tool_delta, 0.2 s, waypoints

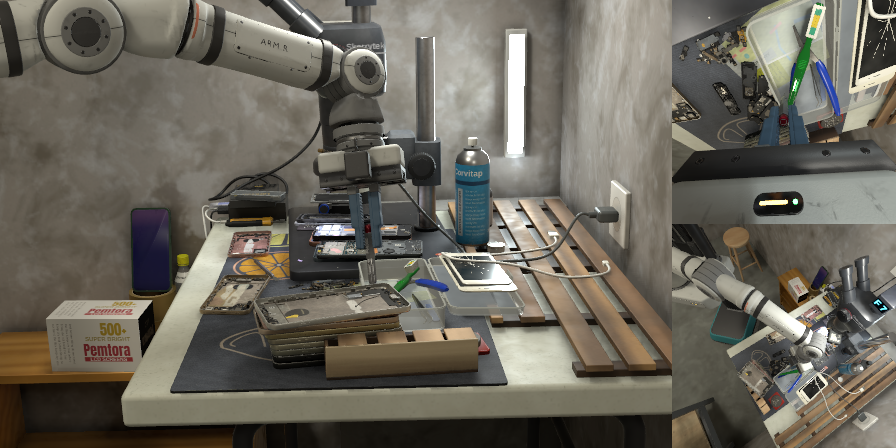R 31 362 1224, 6 93 -37, 98 -12 -15, 11. Camera 450, -1 27 96, 100 4 0

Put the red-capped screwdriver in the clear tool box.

R513500504500509500498
